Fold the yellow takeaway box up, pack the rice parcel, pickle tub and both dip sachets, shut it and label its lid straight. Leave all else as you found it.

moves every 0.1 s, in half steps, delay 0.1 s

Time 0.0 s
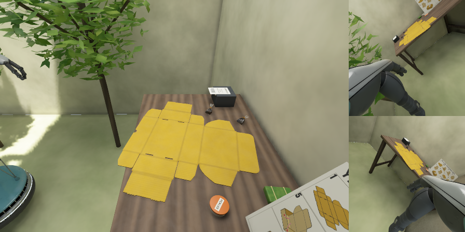C536 R326597338500600500599500516096t515488623i521606624m504606625e245565291 L299591445500600500401500484096t515512623i521394624m504394625e222582472

hold
B502499500
B506497499
B512495498
B519493497
B526490497
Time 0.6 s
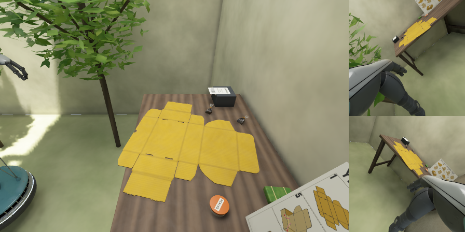C536 R329597337500600500599500515096t515488623i521606624m504606625e248565290 L303591443500600500401500485096t515512623i521394624m504394625e225582471

B531487496
B536485495
B541483494
B546481493
B550479493
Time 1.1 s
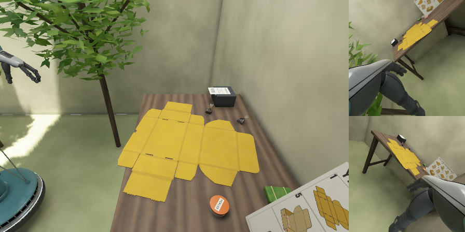C536 R349597329500600500599500513096t515488623i521606624m504606625e265565285 L324591437500600500401500487096t515512623i521394624m504394625e246582466

B554477492
B557476492
B560475492
B562474491
B564473491
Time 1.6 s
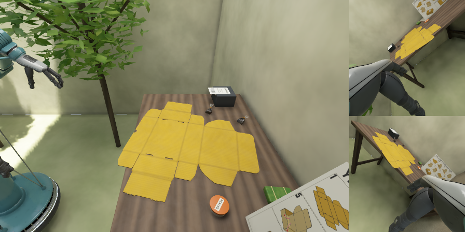C536 R383597315500600500599500510096t515488623i521606624m504606625e300565272 L363591423500600500400500490096t515512623i521394624m504394625e288582454

B565473491
B565473490
B565473490
B565473491
B563473491
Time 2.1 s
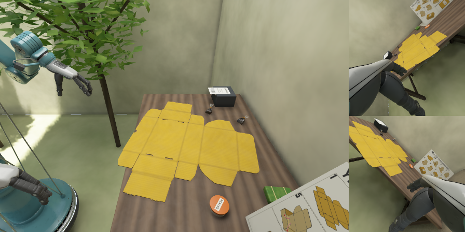C536 R419597298500600500600500506096t515488623i521606624m504606625e334565259 L402591407500600500400500494096t515512623i521394624m504394625e328582441

B561474491
B559476492
B556477492
B552478493
B548480493
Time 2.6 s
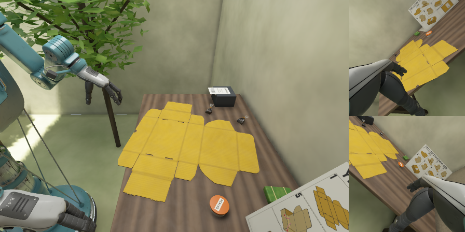C536 R449597283500600500600500503096t515488623i521606624m504606625e363565246 L436591392500600500400500497096t515512623i521394624m504394625e363582428

B543482494
B538484495
B534486495
B528489496
B522491497
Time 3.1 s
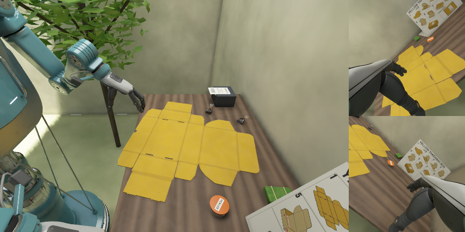C536 R469597272500600500600500501096t515488623i521606624m504606625e382565237 L458591381500600500400500499096t515512623i521394624m504394625e386582420

B516493498
B510496498
hold
hold
hold
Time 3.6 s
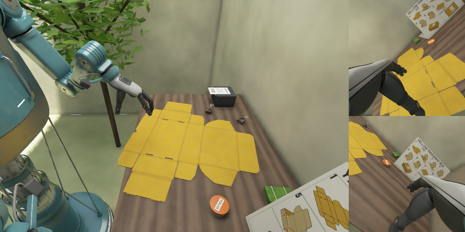C536 R473597270500600500600500501096t515488623i521606624m504606625e386565235 L463591379500600500400500499096t515512623i521394624m504394625e391582418

hold
hold
hold
hold
hold
R507498508501498497500
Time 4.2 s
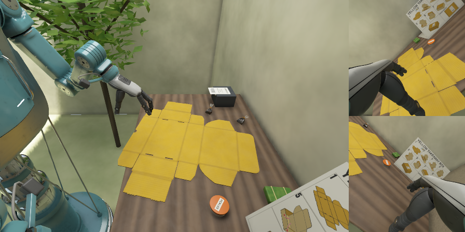C536 R473597270500600500600500501096t515488623i521606624m504606625e386565235 L463591379500600500400500499096t515512623i521394624m504394625e391582418

R525490529503494490500e511514521
R545476557506488478500e522526543
R564462584507484469500e531534561
R576444603508482460500e541536579
R577430615508480456500e543534590
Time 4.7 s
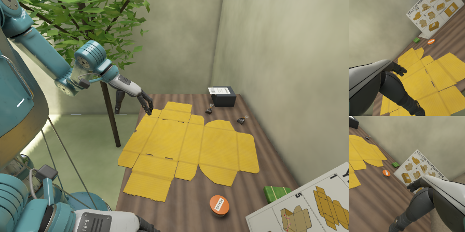C536 R485591284517598505598482510096t515488623i521606624m504606625e393572248 L463591379500600500400500499096t515512623i521394624m504394625e391582418

R569420617505480455500e542526593
R556416607505484459500e538518588
R542424587504488466500e530510574
R527444560503492475500e519504553
R513472532501496487500e509502527
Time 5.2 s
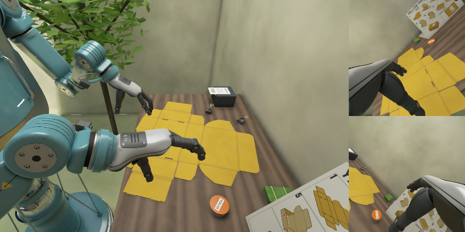C536 R501570311549586514583449522096t515488623i521606624m504606625e403576269 L463591379500600500400500499096t515512623i521394624m504394625e391582418

R504492509
hold
hold
hold
R500500500 L507504501501504502500
L519508503503514503500
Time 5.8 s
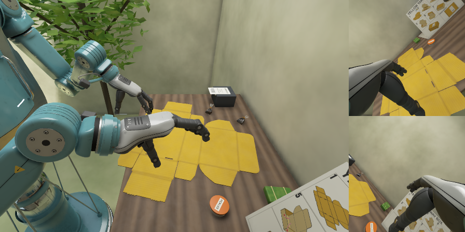C536 R502568314552584515581446523096t515488623i521606624m504606625e403576270 L463591379500600500400500500096t515512623i521394624m504394625e391582418

L531514507504524505500
L542518509505532507500e528484510
L555518512503538507500e534480510
L564514519500542506500e541474516
L573508526496544502500e546468522
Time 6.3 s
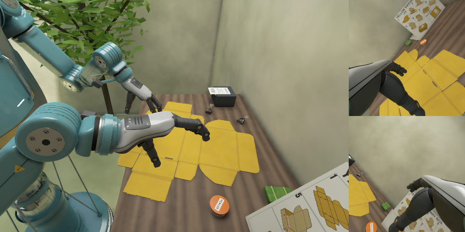C536 R502568314552584515581446523096t515488623i521606624m504606625e403576270 L473595381495600504404494527096t515512623i521394624m504394625e400577421

L580498532490544496500e547464526
L587484538483542490500e547460526
L592468545475536482500e547456526
L591454549472528475500e543454526
L589444555472520468500e538454525
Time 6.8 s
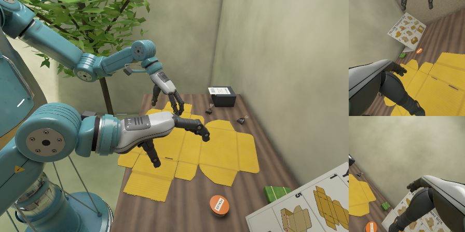C536 R503568314552584515581446523096t515488623i521606624m504606625e403576270 L494592390501600494419504558096t515512623i521394624m504394625e410568427

L584436559473512466500e533454523
L577432562477504464500e530458520
L568434561479498465500e523462519
L555444555483496468500e517468515
L542454545486494476500e513476510
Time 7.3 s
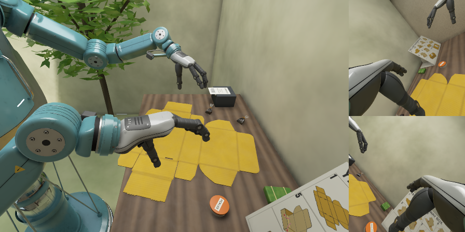C536 R503568314552584515581446523096t515488623i521606624m504606625e403576270 L518574406531590469433544559096t515512623i521394624m504394625e420555433

L526470533491494484500e507484508
L514484518496496491500e504494505
hold
hold
hold
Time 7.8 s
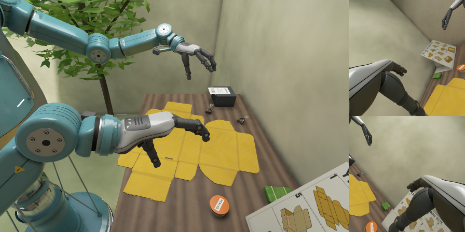C536 R502568314552584515581446523096t515488623i521606624m504606625e403576270 L524568412542584465436555554096t515512623i521394624m504394625e421552434

hold
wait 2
R500506500 L500506500
R500518500e499520503 L500520500e502520499
R500534500e501536502 L500534500e504540498
R502546499e501546502 L502546499e504550498
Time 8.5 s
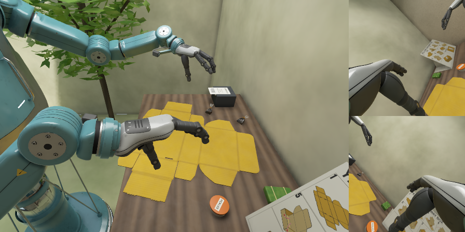C536 R502572314552584515581446523096t515488623i521606624m504606625e403580270 L524572412542584465436554554096t515512623i521394624m504394625e421557434

R502552499e498548501 L503552501501500502500e504550498
R500550500e499548503 L500552500e503552501
R500544500e503548501 L500546500e501552502
R500540500e504546500 L500540500e502552504
R500542500e504546500 L500540500e502552504
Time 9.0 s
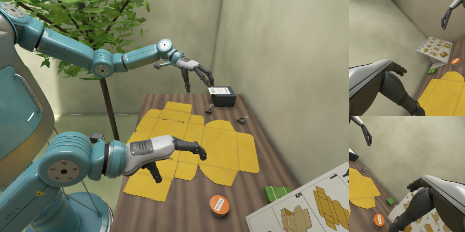C536 R503585314552584515581446523096t515488623i521606624m504606625e403593270 L524585412541584465436554554096t515512623i521394624m504394625e422571434

R500542500e504546500 L500540500e502552504
R500540500e504546500 L500540500e502552506
R500542500e504546500 L500542500e502552506
R500542500e505546502 L500542500e502552506
R500542500e503548503 L500542500e502552506
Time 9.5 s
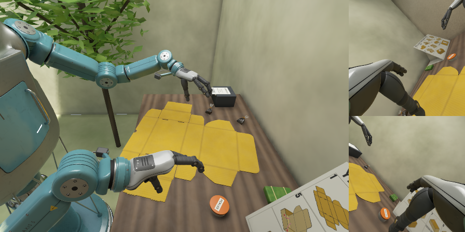C536 R503596314552584515581446523096t515488623i521606624m504606625e404606270 L524596412541584465436554554096t515512623i521394624m504394625e422585435

R500540500e505548502 L500540500e500552506
R500534500e507546501 L500534500e501550508
R500524500e513544501 L498524501499500498500e502546510
R498510501e509526501 Le501528508
Re503508501
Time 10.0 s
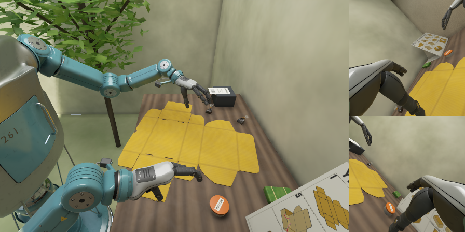C536 R503604314552584515581446523096t515488623i521606624m504606625e406617271 L524604412541584465436554554096t515512623i521394624m504394625e423597438

hold
hold
hold
hold
L500500500 B500505500
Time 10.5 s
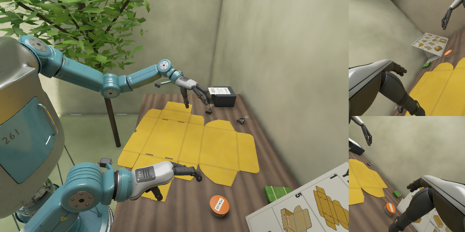C536 R502603314552584515581446523096t515488623i521606624m504606625e406616271 L524604412542584465436554554096t515512623i521394624m504394625e423597438

B502518500
B504533499
B506545499
B506549499
B505546499
